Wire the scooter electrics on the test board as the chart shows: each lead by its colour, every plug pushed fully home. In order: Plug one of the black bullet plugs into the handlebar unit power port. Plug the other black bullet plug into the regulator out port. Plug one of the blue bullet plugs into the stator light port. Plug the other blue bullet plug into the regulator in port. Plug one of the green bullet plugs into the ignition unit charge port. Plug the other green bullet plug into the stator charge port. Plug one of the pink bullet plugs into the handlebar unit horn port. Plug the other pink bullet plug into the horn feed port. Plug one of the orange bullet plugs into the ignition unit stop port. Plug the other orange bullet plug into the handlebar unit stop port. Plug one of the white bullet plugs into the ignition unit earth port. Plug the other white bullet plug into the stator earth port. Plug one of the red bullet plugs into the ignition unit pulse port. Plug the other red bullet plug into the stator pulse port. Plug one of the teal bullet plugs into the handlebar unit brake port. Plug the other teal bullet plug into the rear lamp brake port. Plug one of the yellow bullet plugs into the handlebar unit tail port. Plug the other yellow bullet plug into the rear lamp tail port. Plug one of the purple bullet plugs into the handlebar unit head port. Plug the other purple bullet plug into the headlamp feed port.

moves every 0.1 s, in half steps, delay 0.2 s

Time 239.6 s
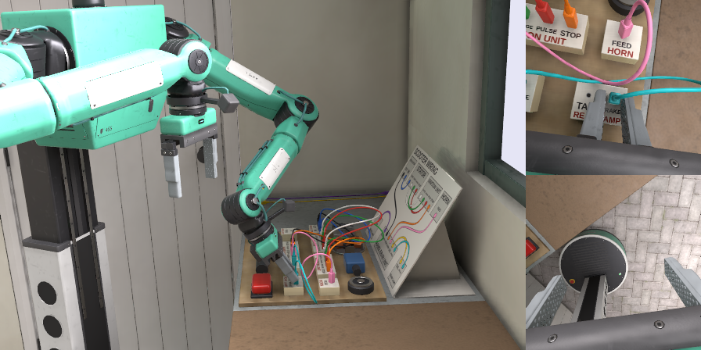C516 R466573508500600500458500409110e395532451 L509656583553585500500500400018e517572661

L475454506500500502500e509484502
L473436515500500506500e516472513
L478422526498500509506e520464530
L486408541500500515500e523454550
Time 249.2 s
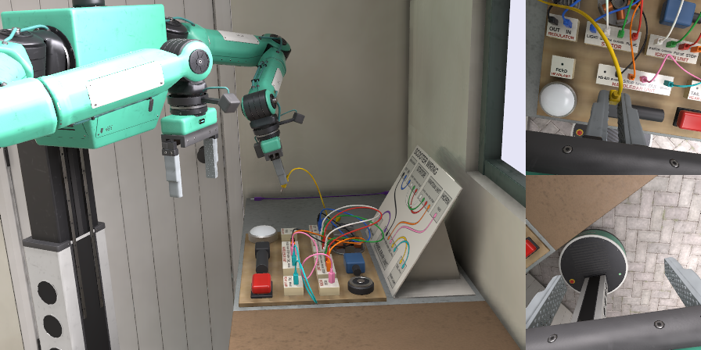C516 R466573508500600500458500409110e395532451 L507616637532595500500500400011e509542722

L506590441501500463500e522592400
L503596456500500469500e504584418
L502592468500502475500e494570436
L502576483500502484500e489552457
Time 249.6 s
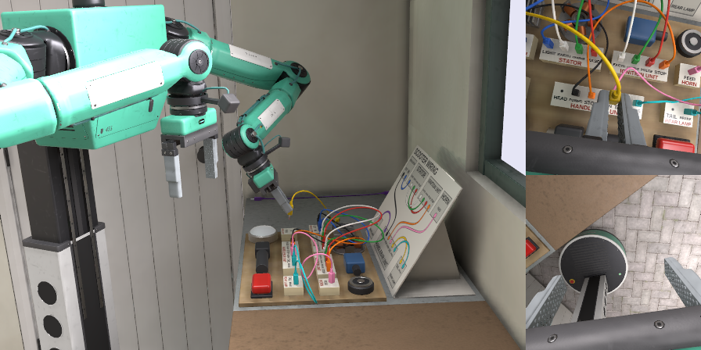C516 R466573508500600500458500409110e395532451 L509633621556583500500500400011e515561699

L502558493500500492500e491534473
L500538500501500496500
L499522502
L499508502
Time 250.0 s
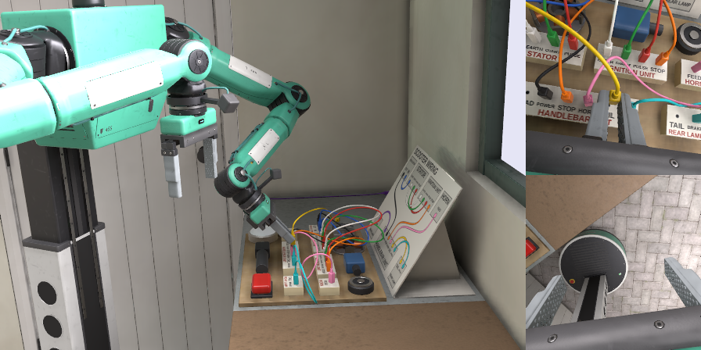C516 R466573508500600500458500409110e395532451 L510648617565576500500500400011e513570693

L499502502
hold
hold
hold
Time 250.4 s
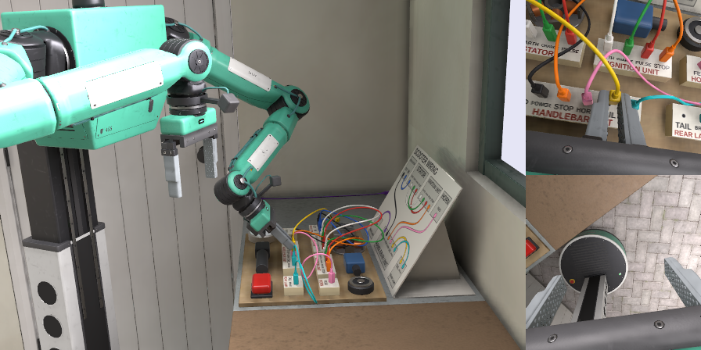C516 R466573508500600500458500409110e395532451 L509650617565576500500500400011e512570692

hold
L499500502
L499500504
hold
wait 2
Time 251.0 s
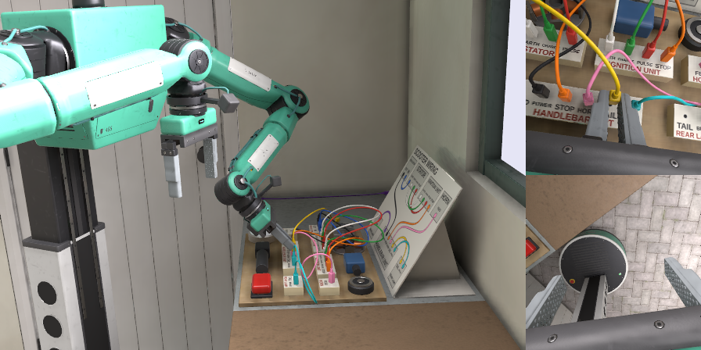C516 R466573508500600500458500409110e395532451 L510650617565576500500500400011e512570693

L498500500
L498504500
L496508501
L496510501
L498510500
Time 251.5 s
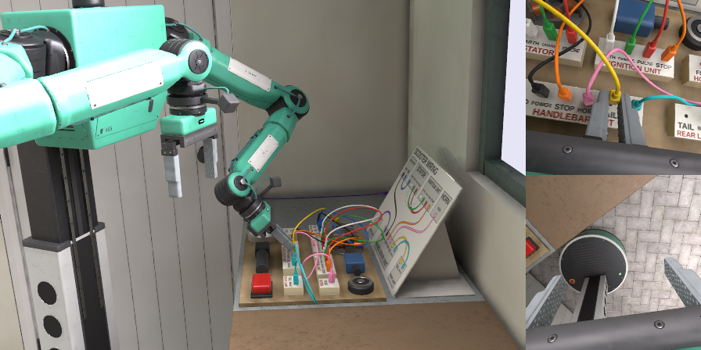C516 R466573508500600500458500409110e395532451 L509651617565576500500500400011e512571692

L498510500
L499510502
L499510502
L500510502
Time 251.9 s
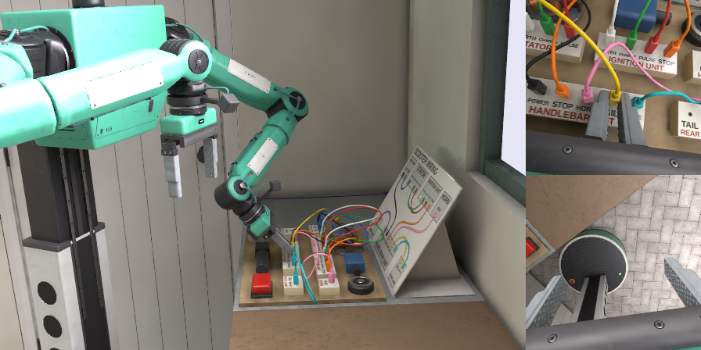C516 R466573508500600500458500409110e395532451 L509653617565576500500500400011e512572692

L499512502
L499512502
L499512502
L499516502
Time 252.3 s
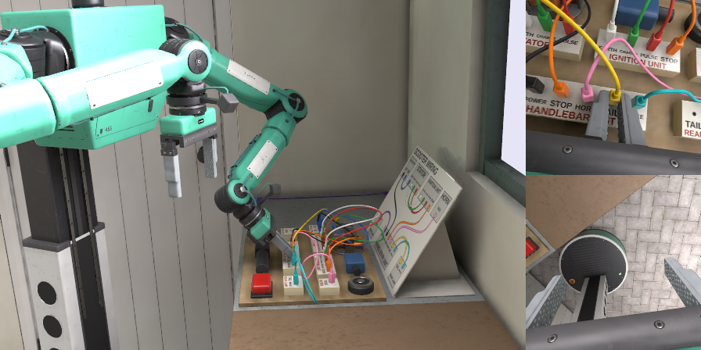C516 R466573508500600500458500409110e395532451 L509655617566575500500500400011e511573692

L499518502
L499518502e502500493
L500500502500500500500
L499500502500500502500
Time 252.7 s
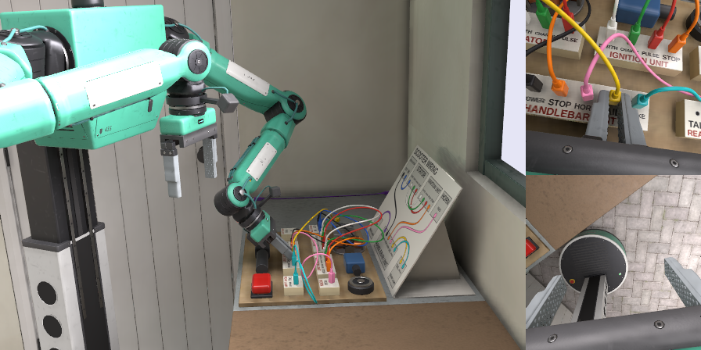C516 R466573508500600500458500409110e395532451 L509657617566575500500500400011e511574691

hold
hold
hold
hold
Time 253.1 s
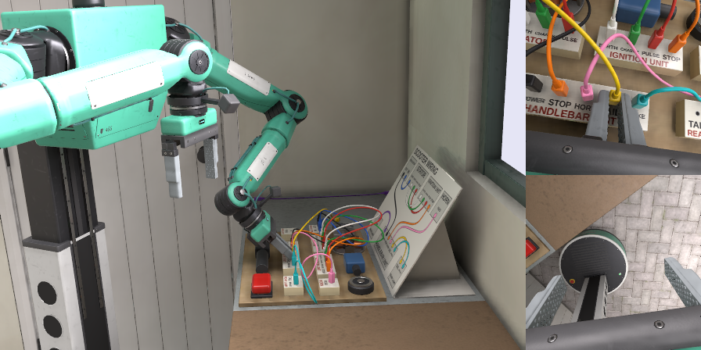C516 R466573508500600500458500409110e395532451 L509657617566575500500500400011e511574691

L499498502500500502500
L499496502
hold
hold
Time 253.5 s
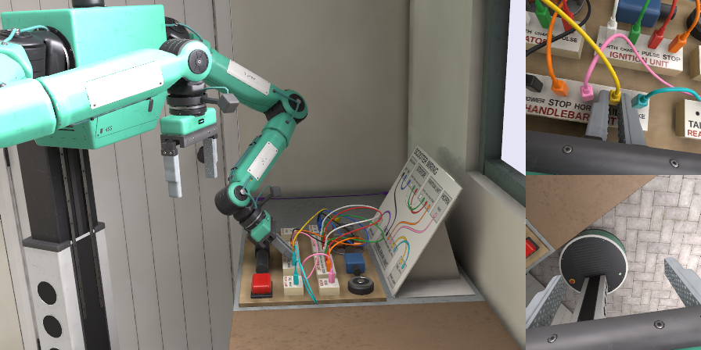C516 R466573508500600500458500409110e395532451 L509657617565576500500500400011e511573691

hold
L499498502500500500500
hold
hold
hold
L499498502500500500500
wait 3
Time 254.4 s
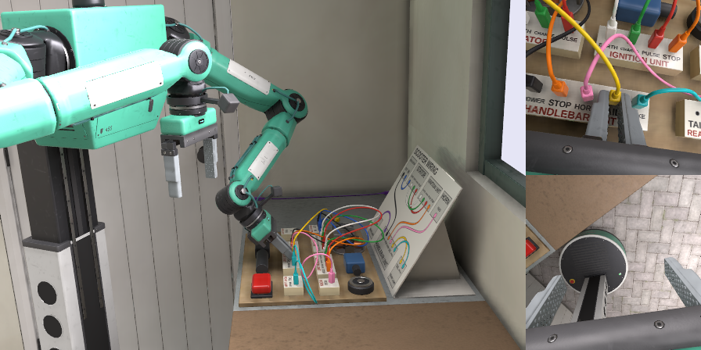C516 R466573508500600500458500409110e395532451 L509657617565576500500500400011e511573692

L499498502500500500515
L499498502500500500507
hold
hold
L498498500
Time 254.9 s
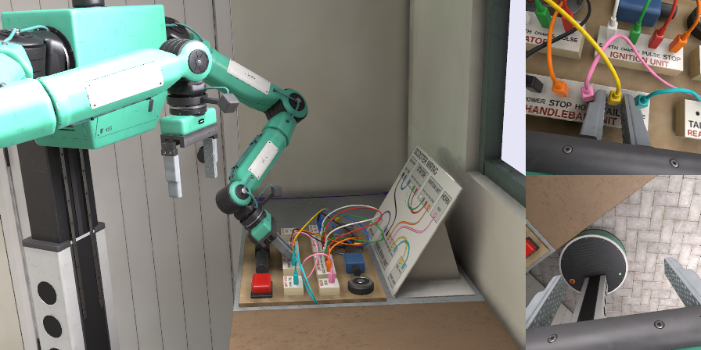C516 R466573508500600500458500409110e395532451 L509657617565576500500500400018e511573692

L494490500
L486480501501500498500
L478468503
L472456505504502501500
L474436513511508503500e516472504
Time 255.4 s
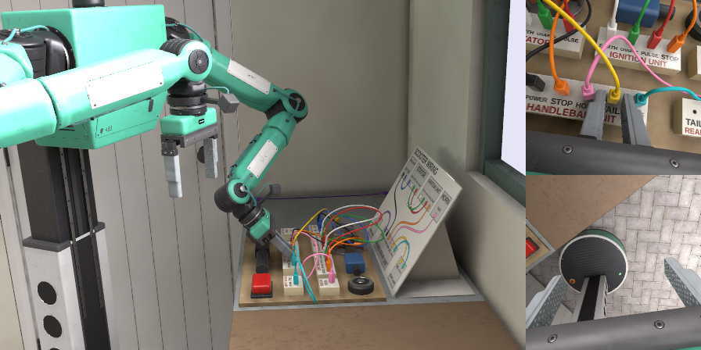C516 R466573508500600500458500409110e395532451 L508654617565576500500500400018e511573692

L479420524520516505506e525454508
L486406534531524509500e529440515
L492398543540530513500e530428519
L501398553545534515500e528414528
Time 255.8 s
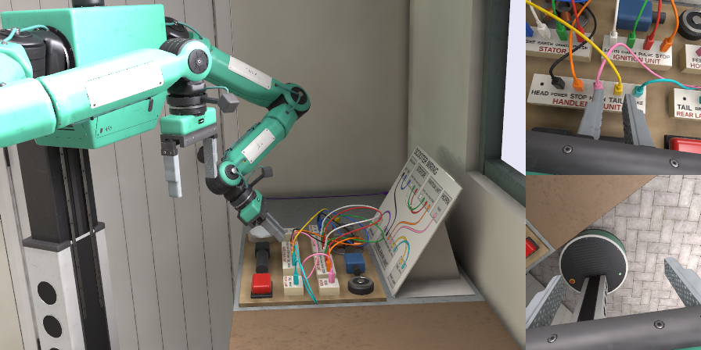C516 R466573508500600500458500409110e395532451 L503639621563578503491511401024e515564694

L511406561548536519500
L526426572547536521500
L539450581545538522500
L555474593545538522500e474414583
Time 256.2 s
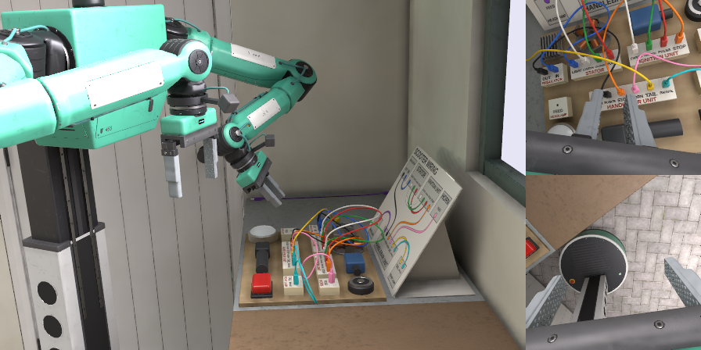C516 R466573508500600500458500409110e395532451 L504618632555582513463539416024e519545704

L564488599543538522500
L569494602541540525500
L569500600540540527500
L566510597540540529500
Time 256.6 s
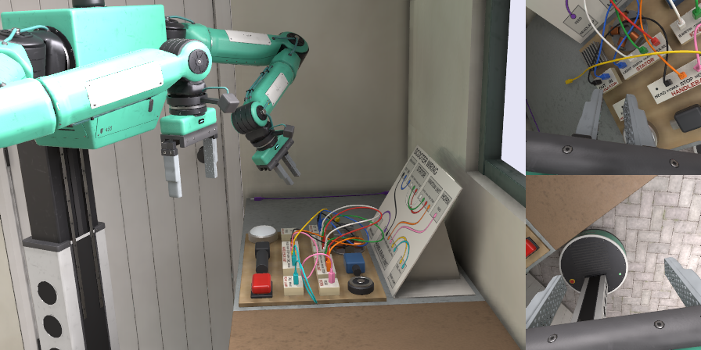C516 R466573508500600500458500409110e395532451 L517614652547585525434552446024e510529724

L560524590538540529500
L552546582537540532500
L543568572535540532500
L537586565534540535500e516524482
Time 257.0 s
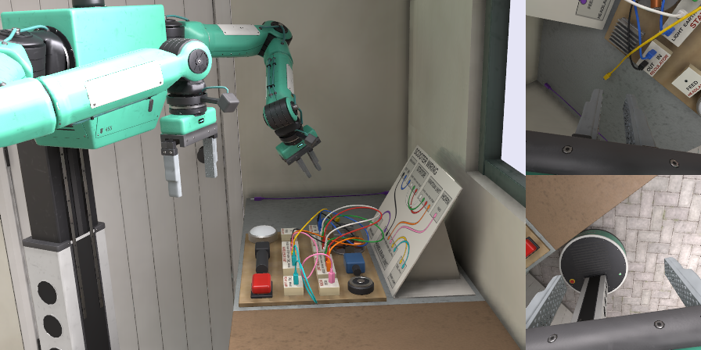C516 R466573508500600500458500409110e395532451 L531618672537585536412545484024e502525733

L532594560532540535500e522536472
L527598559529536534500e528536464
L526592553526532530500e524542465
L522576546518526524500e514544474
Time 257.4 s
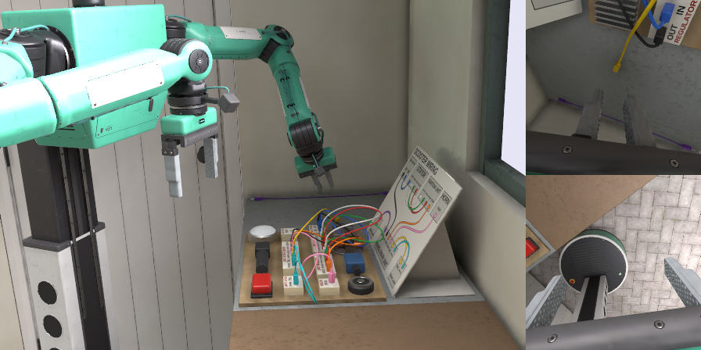C516 R466573508500600500458500409110e395532451 L538634685528584546404523516024e505530730

L514560538513518517500
L509540527506510509500
L504522516
hold
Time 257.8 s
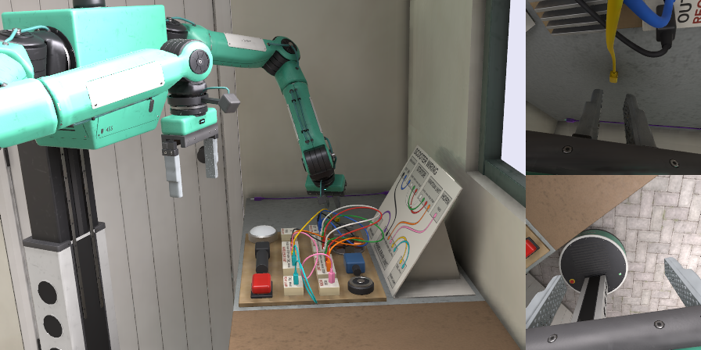C516 R466573508500600500458500409110e395532451 L544653696522581554407500537024e509539723

L498500500
hold
hold
hold
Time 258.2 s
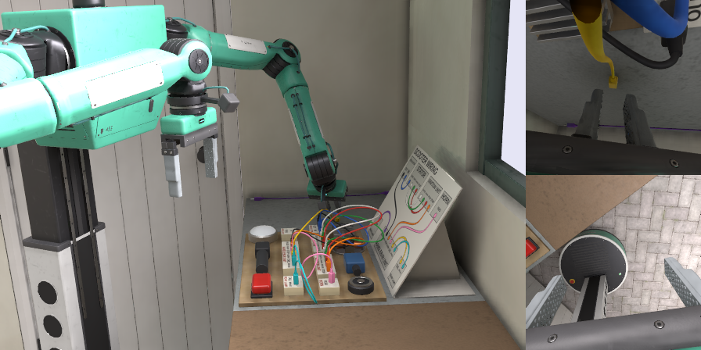C516 R466573508500600500458500409110e395532451 L544655697522581554407500538024e509539723

hold
L498496499
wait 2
L498500500500498500500
L501504504502490500500
L505510511502484500500
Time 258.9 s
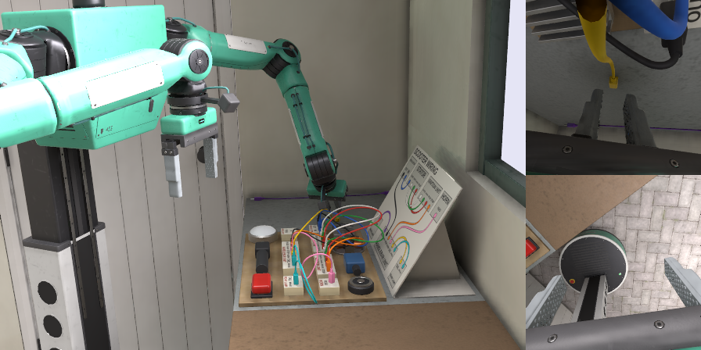C516 R466573508500600500458500409110e395532451 L544655697522581554407500537024e509539723

L508522523502484500500
L510532532502488500500
L508534531
L504528524
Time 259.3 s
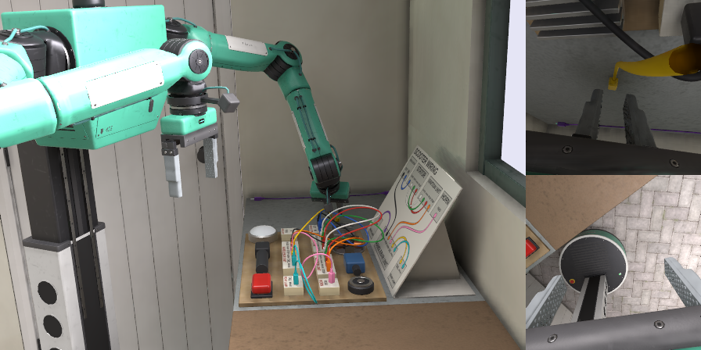C516 R466573508500600500458500409110e395532451 L546659701516580558404500528024e510542720

L501518514
L500512508
L500508502
L500506500
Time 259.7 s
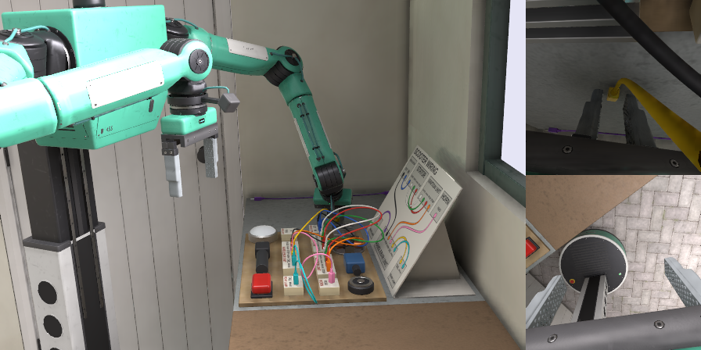C516 R466573508500600500458500409110e395532451 L547665705516580558404500526024e510545719

L498504500
L498504500
hold
hold
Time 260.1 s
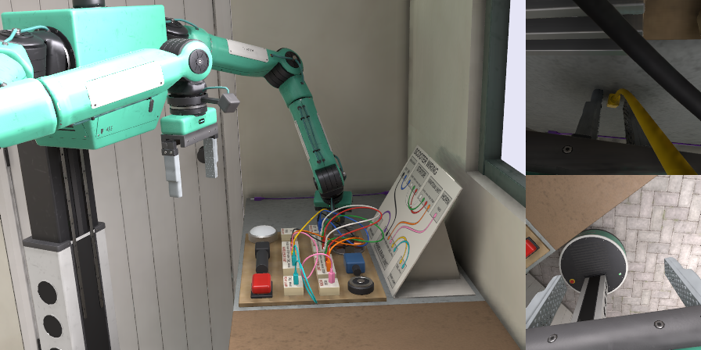C516 R466573508500600500458500409110e395532451 L548667705516580558404500527024e510546718

hold
L498500500500500500476
hold
hold
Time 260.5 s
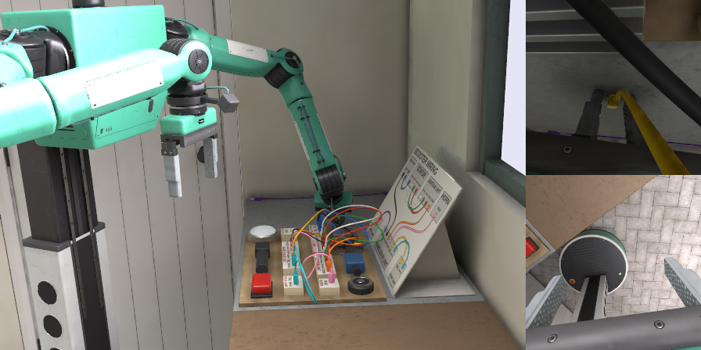C516 R466573508500600500458500409110e395532451 L548667705516580558404500526023e510546718

hold
L498500500
hold
hold
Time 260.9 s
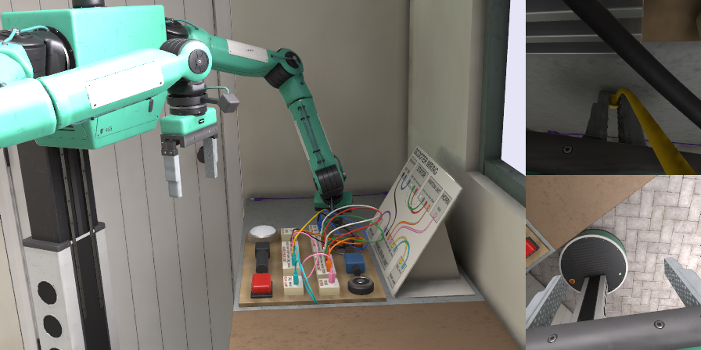C516 R466573508500600500458500409110e395532451 L547667705516580558404499526011e510546718

hold
L498492499
L497482495500498498500
L495464487495492495500
L491446480489484490500
L488430470481470482500e486460533
